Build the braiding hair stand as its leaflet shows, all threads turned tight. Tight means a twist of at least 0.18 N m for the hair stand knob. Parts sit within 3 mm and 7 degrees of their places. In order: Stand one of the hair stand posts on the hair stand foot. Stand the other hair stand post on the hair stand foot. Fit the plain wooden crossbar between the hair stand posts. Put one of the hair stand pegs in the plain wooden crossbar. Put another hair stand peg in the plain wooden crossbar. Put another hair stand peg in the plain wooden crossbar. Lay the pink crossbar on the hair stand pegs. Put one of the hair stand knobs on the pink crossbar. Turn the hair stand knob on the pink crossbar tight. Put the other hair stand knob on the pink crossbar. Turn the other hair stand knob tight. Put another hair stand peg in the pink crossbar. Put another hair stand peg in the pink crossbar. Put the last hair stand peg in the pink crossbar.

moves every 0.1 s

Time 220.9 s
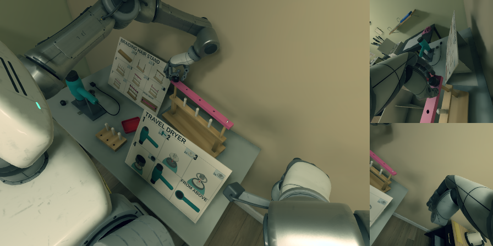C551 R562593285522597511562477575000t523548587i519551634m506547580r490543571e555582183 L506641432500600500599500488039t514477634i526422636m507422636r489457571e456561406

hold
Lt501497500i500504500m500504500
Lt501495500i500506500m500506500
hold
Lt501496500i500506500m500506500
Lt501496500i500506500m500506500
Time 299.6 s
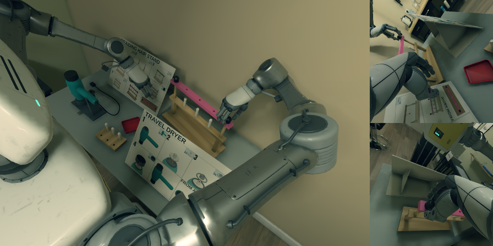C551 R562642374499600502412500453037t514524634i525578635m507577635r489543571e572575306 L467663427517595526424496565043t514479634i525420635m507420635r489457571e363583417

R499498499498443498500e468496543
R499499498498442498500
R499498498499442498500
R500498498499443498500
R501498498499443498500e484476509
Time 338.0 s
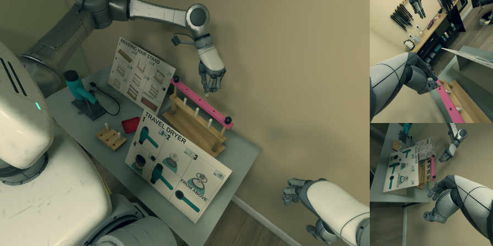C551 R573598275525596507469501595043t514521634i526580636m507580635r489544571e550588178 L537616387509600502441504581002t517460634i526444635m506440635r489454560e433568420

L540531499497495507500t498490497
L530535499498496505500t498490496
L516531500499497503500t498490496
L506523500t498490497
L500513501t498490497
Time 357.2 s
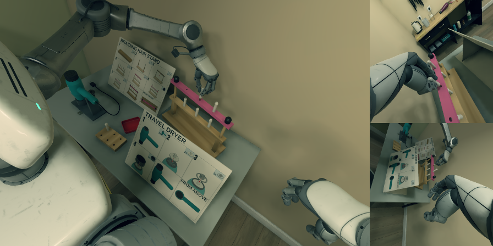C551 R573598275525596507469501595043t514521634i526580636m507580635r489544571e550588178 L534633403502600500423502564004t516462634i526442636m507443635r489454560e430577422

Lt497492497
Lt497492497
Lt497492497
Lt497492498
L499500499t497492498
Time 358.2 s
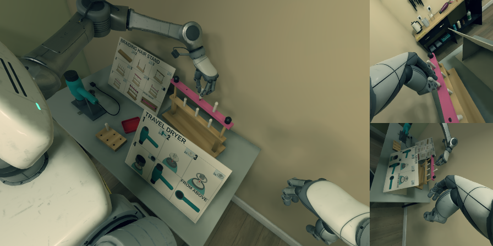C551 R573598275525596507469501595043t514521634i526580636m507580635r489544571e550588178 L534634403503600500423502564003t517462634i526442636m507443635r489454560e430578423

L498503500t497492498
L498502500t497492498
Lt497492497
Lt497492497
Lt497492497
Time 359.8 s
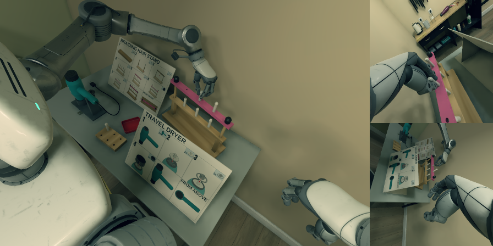C551 R573598275525596507469501595043t514521634i526580636m507580635r489544571e550588178 L534638403502600495423505564003t516462634i526442636m507443635r489454560e430582423

Lt497492497
Lt497492498
Lt497491497
Lt499495499i499503499m500501500
Lt500499500i500499500m500500501
Lt500501500m500499500
Li500499500
Lt500501500i500499500m500498500
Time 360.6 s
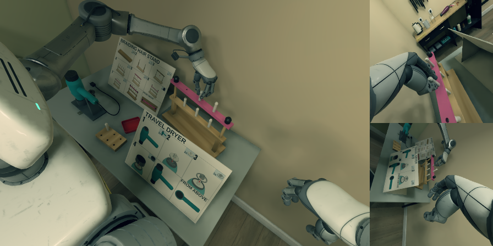C551 R573598275525596507469501595043t514521634i526580636m507580635r489544571e550588178 L534638403502600495423505564007t516464634i526440636m507442635r489454560e430582423

Lt500501500i500499500m500498500
Lt499505500i500495500m500494500r500500501
Lt499508500i499488500m500489500r500502505
Lt498510500i499487500m500487500r500503507
Lt499506500r500502507
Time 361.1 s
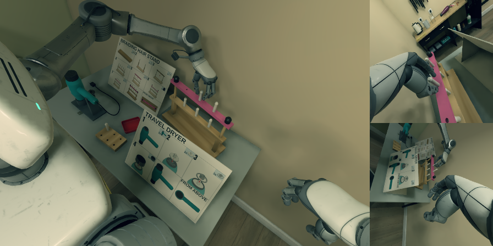C551 R573598275525596507469501595043t514521634i526580636m507580635r489544571e550588178 L534638403502600495423505564028t515473634i526428636m507429635r489456566e430582423

Lt500502500r500501505
Lt500499500r500500504
hold
hold
L499494500
L499484501
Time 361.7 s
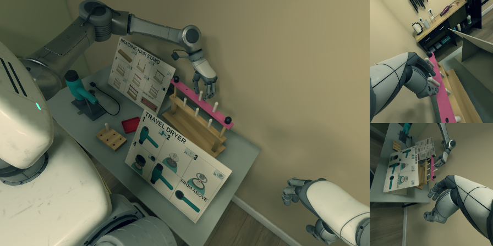C551 R573598275525596507469501595043t514521634i526580636m507580635r489544571e550588178 L534637403502600495423505564030t515473634i525426636m507426635r489457571e430581423

L498473503500501499500
L496466506501502498500
L487470514503503497500
L473480526506505494500
L459495530509507491500
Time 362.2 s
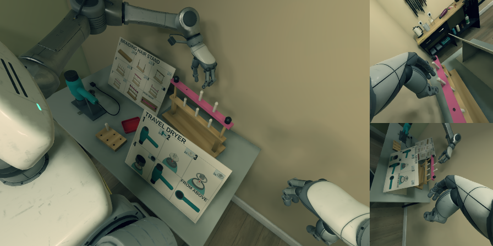C551 R573598275525596507469501595043t514521634i526580636m507580635r489544571e550588178 L529624409507600500427505568030t515473634i525426636m507426635r489457571e424576424

L450509525511508490500e445502509
L446518515513508491500
L445523507513509493500
L445525502511509496500
L446525499508510500500
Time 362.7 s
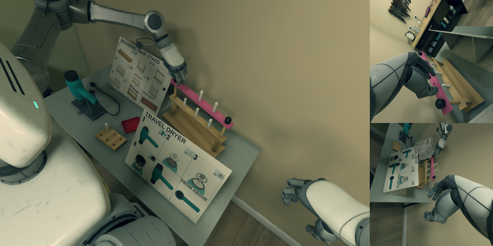C551 R573598275525596507469501595043t514521634i526580636m507580635r489544571e549588178 L503633417523595520438499578030t515473634i525426636m507426635r489457571e394577425

L447526497505510503500
L447526495503511505500
L447526493502511506500
L448526491502511507500
L448527490502510507500
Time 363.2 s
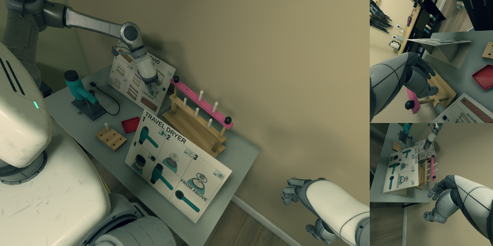C551 R573598275525596507468501595043t514521634i526580636m507580635r489544571e550588178 L476646414520595523454489588030t515473634i525426636m507426635r489457571e374579421

L449527488502510507500
L449527487500511507500
L450527486498511508500
L451528486496510509500
L452529486493510510500
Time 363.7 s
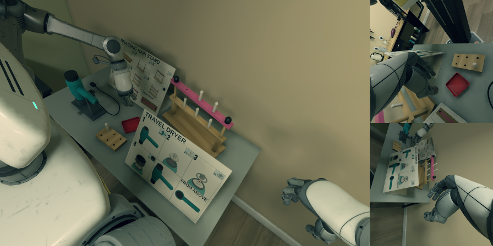C551 R573598275525596507469501595043t514521634i526580636m507580635r489544571e550588178 L450660407513597519473485595030t515473634i525426636m507426635r489457571e361580415

L453530485490509511500
L454532485490509510500e494508498
L457534486491508508500
L463535487492507505500
L472532489494505503500
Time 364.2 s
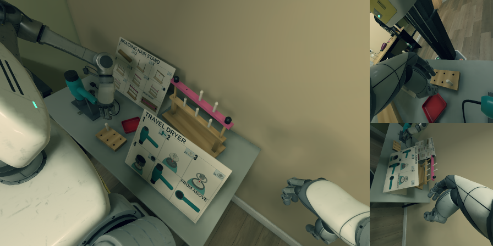C551 R573598275525596507469501595043t514521634i526580636m507580635r489544571e550588178 L428677398502600502489498599030t515473634i525426636m507426635r489457571e356585413

L483525493497504502500
L492516496
L497508498500501501500
hold
hold
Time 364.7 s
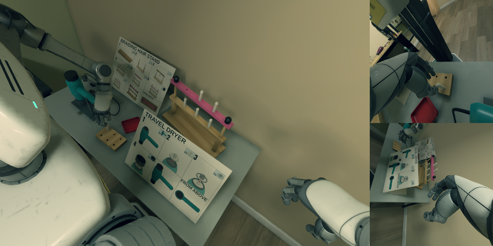C551 R573598275525596507469501595043t514521634i526580636m507580635r489544571e550588178 L423685396500600499493501600030t515473634i525426636m507426635r489457571e356589414

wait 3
L501500499
hold
hold
L499499500
hold
L499501500
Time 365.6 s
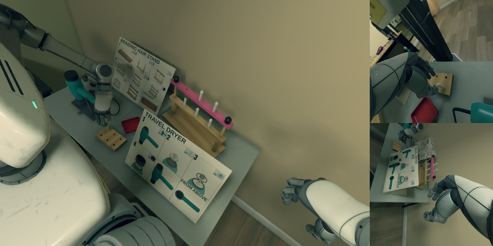C551 R573598275525596507469501595043t514521634i526580636m507580635r489544571e550588178 L424685396500600499493500600030t515473634i525426636m507426635r489457571e356589414

L499509500
L499518500500500499500
L499520499
L499518499
L499516499
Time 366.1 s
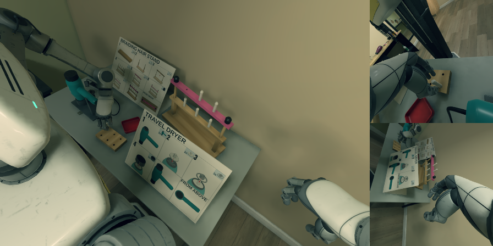C551 R573598276525596507469501595043t514521634i526580636m507580635r489544571e550588178 L424694396500600499493501600030t515473634i525426636m507426635r489457571e358593415

L499514499
L499508499
hold
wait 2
Lt501495500i500505500m500503500
Lt501494500i500507500m500505500
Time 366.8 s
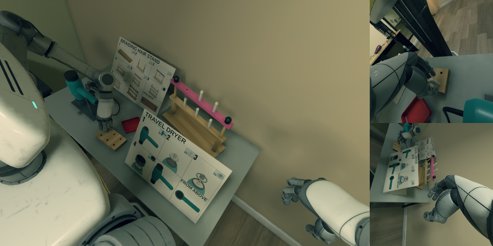C551 R573598275525596507469501595043t514521634i526580636m507580635r489544571e550588178 L423697396500600499493501600029t515472634i525427636m507427635r489457571e359596416

Lt501494500i500507499
Lt501495500i500507499m500505500
Lt501496500i500506500m500505500
Lt501496500m500505500
Lt501495500i500505500m500505500
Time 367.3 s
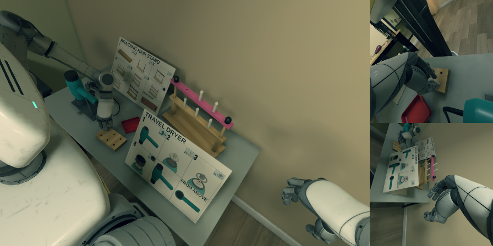C551 R573598275525596507469501595043t514521634i526580636m507580635r489544571e550588178 L423697396500600499493501600011t516463634i526437636m507435635r489457571e359596416

Lt501495500i500506500m500505500
Lt501495500i500506500m500505500
Lt500498499i500502499m500501499
Lt501494497i499502498m500502498r500500499
Lt501489496i499503498m500504498r500500497
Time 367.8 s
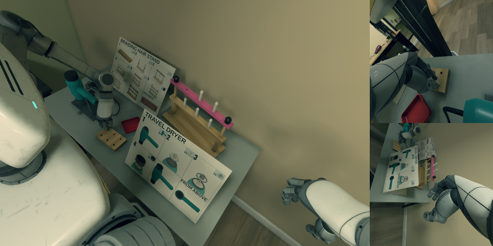C551 R573598275525596507469501595043t514521634i526580636m507580635r489544571e550588178 L423697396500600499493501600004t517460634i526441635m507438635r489457571e359596416

Lt501488496i499504498m500505498
Lt501489497i499505498r500500497
L499495500t501490497m500506497r500500497
L499486500t500491497r500500497
L501477500501499500500t500490497r500500497
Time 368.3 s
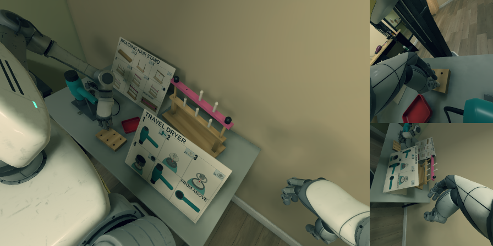C551 R573598276525596507469501595043t514521634i526580636m507580635r489544571e550588178 L423695396500600499493501600003t517459634i526442635m507438635r489457566e358594415

L503472500501498499500t501490497r500499497
L510467501502495499500t501490497r500499497
L519461502505492497500t501490497r500499497
L528458503508490495500t501490497r500499498e498477496
L534458505510488493500t501490497
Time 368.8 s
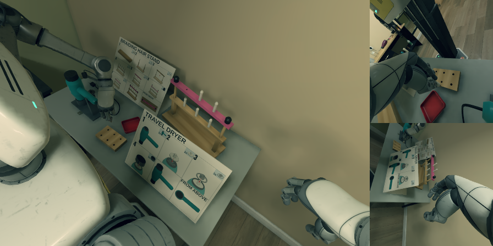C551 R572598276525596507469501595043t514521634i526580636m507580635r489544571e550588178 L431677398504600508483493598003t517459634i526442635m507438635r489455561e355584413

L537459506509487492500t501490497r500498499
L540461506508486490500t501490497
L541464507505485490500t501490497
L542465508502485491500t501490497
L544466509499485492500t501490497
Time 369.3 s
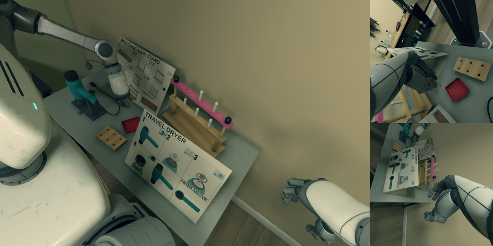C551 R572598275525596507469501595043t514521634i526580636m507580635r489544571e550588178 L452657403514597522457486589003t517459634i526442635m507438635r489453560e358578413

L545467509497485492500t501490497
L546468509496484492500t501490497
L547469509497484493500t501490497
L548470509496484493500t501490497e529493510
L549471510496485494500t501490497e532492510
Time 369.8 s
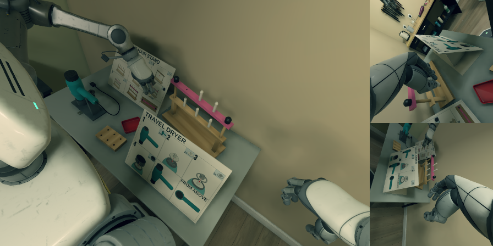C551 R573598275525596507469501595043t514521634i526580636m507580635r489544571e550588178 L477641408519596521433498574003t517459634i526442635m507438635r489453560e369576418

L549472511494485497500t501490497
L550474511491485501500t501490497
L550477511489486504500t501490497
L551481511489488507500t501490497
L550487511490489508500t501490497i499504499
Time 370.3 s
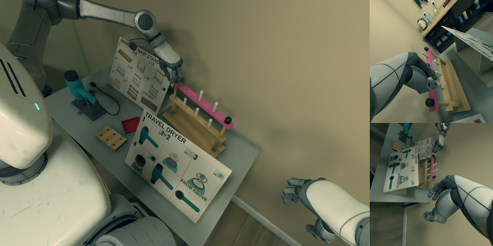C551 R573598275525596507469501595043t514521634i526580636m507580635r489544571e550588178 L503628414512599509416505554003t517459634i526442635m507438635r489453560e393573424

L549494511492489508500t501490497
L539503509495491506500t501490496m499506497
L524511505498494503500t501490496
L510512503500497501500t500490496
L501508502500498500500t500491497
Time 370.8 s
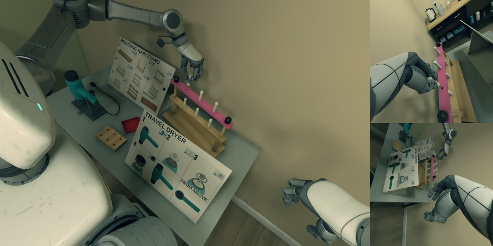C551 R573598275525596507469501595043t514521634i526580636m507580635r489544571e550589178 L520630418501600500410501543002t517459634i526442635m506438635r489453560e412573425

L498503501t500491497
Lt500491497
Lt500491497
Lt500491497
Lt500491497
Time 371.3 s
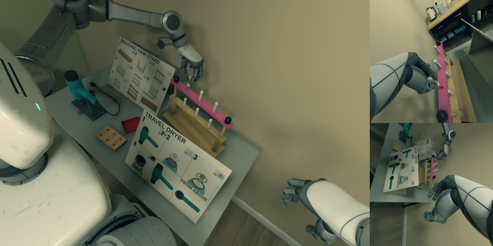C551 R573598275525596507469501595043t514521634i526580636m507580635r489544571e550589178 L520631418502600500409501542002t517459634i526442635m506438635r489453560e413574425

Lt500491497
Lt500491497
L498499500t500491497
Lt500491497
L498499500t500491497
Lt500491497
Lt500491497
L497500500t500491497
L495501501499500497500t500491497
L494502502497500495500t500491497
L494503502497500495500t500491497
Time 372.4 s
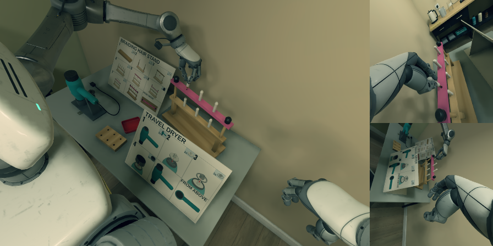C551 R573598275525596507469501595043t514521634i526580636m507580635r489544571e550589178 L519632419506600498409506542002t517459634i526442635m506438635r489453560e410576425

L495504501t500491497
L497503500499500499500t499491497
Lt499491497
Lt499491497
Lt499491497
Lt499491497
Lt499491497
Lt499491497
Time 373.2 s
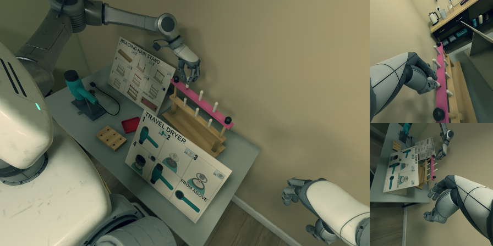C551 R573598275525596507469501595043t514521634i526580636m507580635r489544571e550588178 L518633419507600497410508542002t517459634i526442635m506438635r489453560e408578426

Lt499491497
L499500500t499491497
Lt499491497
L499501500t499491497
L498502500t499491497i498505498
L498502500t499491497
L498502500t499491497
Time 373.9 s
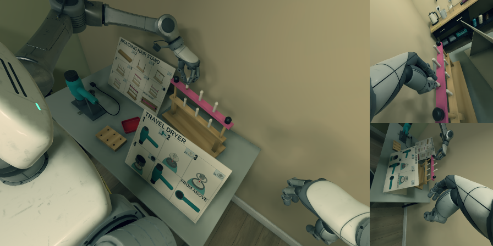C551 R573598275525596507469501595043t514521634i526580636m507580635r489544571e550588178 L518634419507600497410508542002t517459634i525442635m506439635r489453560e408578426

L499503500t499491497i499504498
Lt499491497
Lt499491497
Lt499491497
Lt498491498
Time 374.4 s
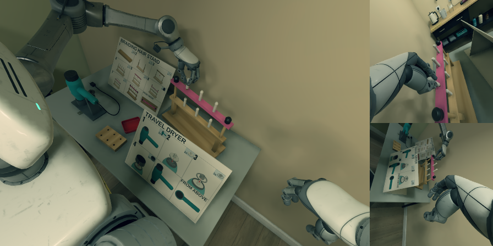C551 R573598275525596507469501595043t514521634i526580636m507580635r489544571e550588178 L518635419507600497410508542002t517459634i526442635m506439635r489453560e408579426

Lt498491498
Lt498491497
L498500499t498491497
L498502498502500499500t498491497
L498504498503500499500t498491497
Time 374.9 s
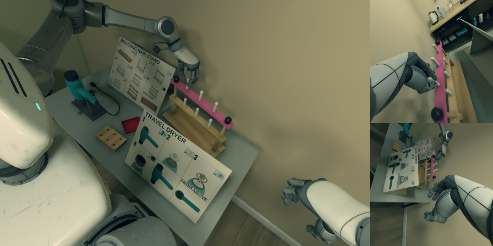C551 R573598275525596507469501595043t514521634i526580636m507580635r489544571e550588178 L518635418508600498410508542003t517459634i526442635m506439635r489453560e408579426

L498504499t498491497
L499504500t498491497
L499503500t498491497
Lt498491497i499504499
Lt498491497
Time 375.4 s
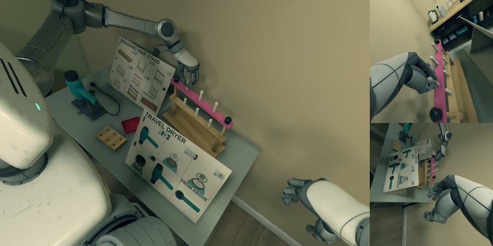C551 R573598275525596507469501595043t514521634i526580636m507580635r489544571e550588178 L518637418508600499410508542002t517459634i526442635m506439635r489453560e408579426

Lt498491497
Lt498491497
Lt498491497
Lt498493498i499503499m500504498
Lt499498499i500501499m500501499
Lt500501500i500499500m500499500
hold
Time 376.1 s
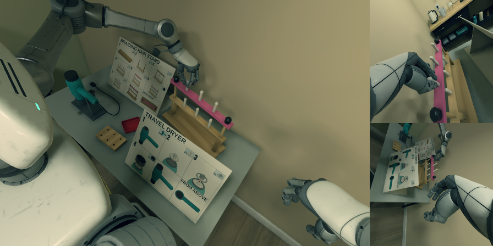C551 R573598275525596507469501595043t514521634i526580636m507580635r489544571e550588178 L518637418508600499410508542005t517460634i526441635m506437635r489453560e408579426

Lt500501500i500499500m500499500
Lt500501500i500499500m500499500
Lt500503500i500497500m500497500
Lt499507500i500490500m500493500r500501503
Lt498509500i500488500m500490500r500501506
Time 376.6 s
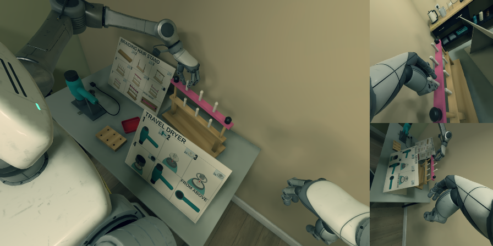C551 R573598275525596507469501595043t514521634i526580636m507580635r489544571e550588178 L518637418508600499410508542016t516465634i526434635m506432635r489454562e408579426

Lt498510500i500488500m500490500r500501506
Lm500495500r500501506
Li500497500r500502505
hold
Lr500501502
L498498500
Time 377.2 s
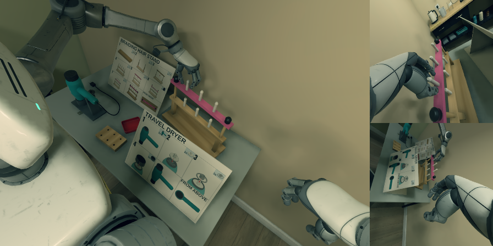C551 R573598275525596507469501595043t514521634i526580636m507580635r489544571e550588178 L518637418508600499410508542032t515473634i526425635m506425635r489457571e408579426

L498490500
L497480500
L494473498502500498500
L490471494505500496500
L482468487508500493500
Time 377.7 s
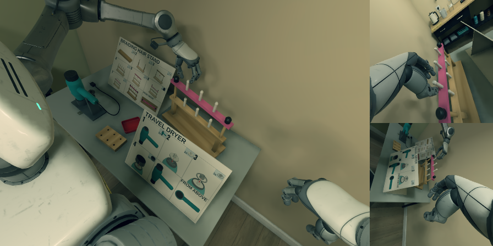C551 R573598275525596507469501595043t514521634i526580636m507580635r489544571e550589178 L517628418511599503410509542032t515474634i526425635m506425635r489457571e404574425

L474465482510499491500
L469467478509499491500
L468471478507500492500
L475479482505500494500
L483486488503500497500
